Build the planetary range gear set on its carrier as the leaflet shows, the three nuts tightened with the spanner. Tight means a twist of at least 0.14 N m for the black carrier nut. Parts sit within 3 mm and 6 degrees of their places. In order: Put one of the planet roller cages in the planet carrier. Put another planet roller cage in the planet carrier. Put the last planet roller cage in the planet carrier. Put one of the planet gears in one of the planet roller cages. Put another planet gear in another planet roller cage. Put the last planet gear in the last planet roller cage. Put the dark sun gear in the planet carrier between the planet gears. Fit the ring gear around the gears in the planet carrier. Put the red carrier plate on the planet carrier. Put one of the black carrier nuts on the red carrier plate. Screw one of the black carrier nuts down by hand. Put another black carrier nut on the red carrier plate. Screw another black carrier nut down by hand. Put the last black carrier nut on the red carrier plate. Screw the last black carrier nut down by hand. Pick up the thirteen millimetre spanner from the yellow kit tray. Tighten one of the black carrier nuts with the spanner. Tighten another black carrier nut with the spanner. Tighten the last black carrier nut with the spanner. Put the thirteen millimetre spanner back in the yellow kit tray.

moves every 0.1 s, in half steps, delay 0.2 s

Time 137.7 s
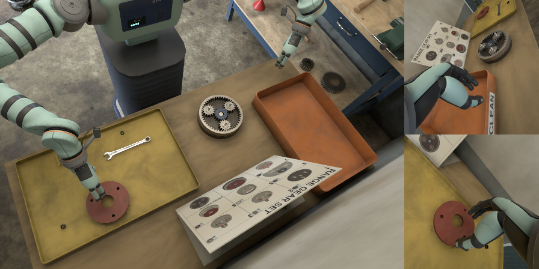C564 R445702296500600500547500412056t512505605i520574606m506574605e371647357 L594682413501600500537500593020t512477604i520445606m506444605e584627503

hold
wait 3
R502498502
hold
hold
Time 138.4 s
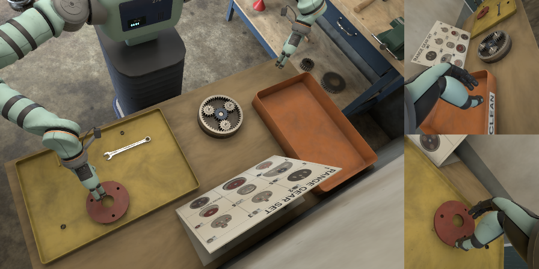C564 R445702297500600500547500412056t512505605i520574606m506574605e371647356 L594682413501600500537500593020t512477604i520445606m506444605e584627503

hold
R500520502503500503500
R500544502505500503500
R498562502505500503500
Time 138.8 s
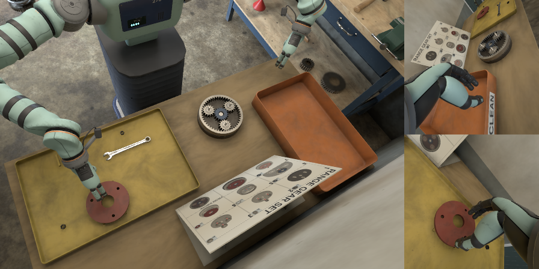C564 R445704297499600501547501412056t512505605i520574606m506574605e372648356 L594682413501600500537500593020t512477604i520445606m506444605e584627503

R498570502505500503500
R498558502
R500536502
R499516504
